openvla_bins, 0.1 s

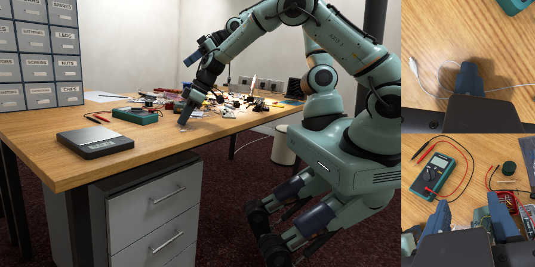R -53 -286 974, -81 58 12, -8 -31 95, 50. L -66 -44 861, -49 84 23, -11 -31 94, 0. Camera 985, 7 -95 -31

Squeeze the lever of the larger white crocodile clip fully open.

128 129 126 128 128 128 137 126 115 119 126 125 130 0
